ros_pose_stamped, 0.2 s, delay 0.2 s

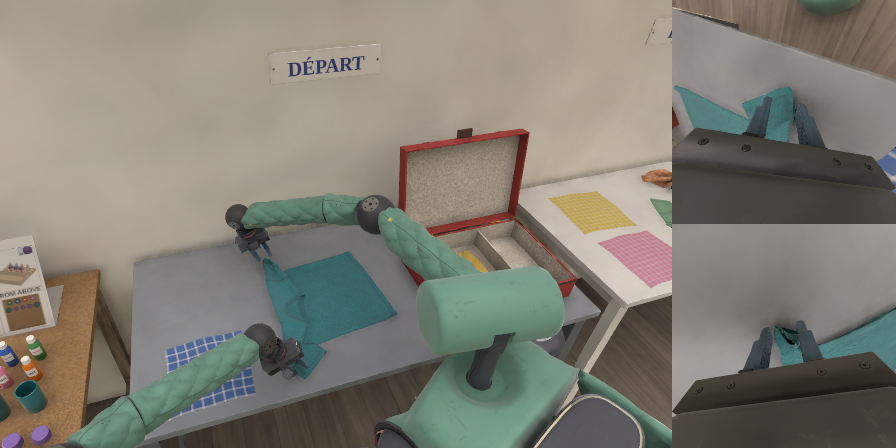R 1013 -146 37, -13 -31 -94, -35 -87 34, 35. L 544 47 35, -14 -47 -87, 34 81 -48, 35. Base. Camera -111 493 1192, 59 -52 -62, -65 -76 1
right_pose: {position: {x: 1.0133, y: -0.1461, z: 0.0374}, orientation: {x: 0.967, y: -0.189, z: -0.036, w: 0.167}}
right_gripper: {position: 0.0347}
left_pose: {position: {x: 0.5438, y: 0.0473, z: 0.0354}, orientation: {x: -0.187, y: -0.950, z: 0.250, w: 0.022}}
left_gripper: {position: 0.0345}
base: {forward: 0.0000, left: 0.0000, turn_left: 0.000}

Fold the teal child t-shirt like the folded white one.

right_pose: {position: {x: 1.0002, y: -0.1511, z: 0.0996}, orientation: {x: 0.981, y: -0.153, z: -0.005, w: 0.121}}
right_gripper: {position: 0.0437}
left_pose: {position: {x: 0.5458, y: 0.0525, z: 0.0671}, orientation: {x: -0.172, y: -0.961, z: 0.215, w: 0.028}}
